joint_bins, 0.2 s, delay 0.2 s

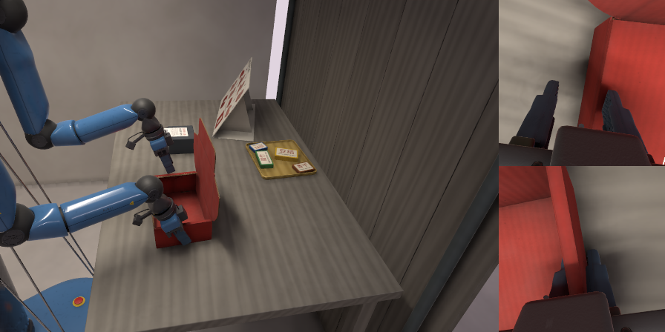R joints -20 -1 94 -8 -70 18, 502 -92 23, 41 2 -91, 5 -100 1, 13. L joints -2 -3 114 4 -92 6, 478 187 107, 32 -8 -94, 5 -99 10, 48. Torso joints 722. Base. Camera 433 -903 843, 25 79 -56, 97 -25 8

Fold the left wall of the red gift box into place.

128 128 128 128 128 128 13 121 128 119 132 138 136 158 128 128 128 128
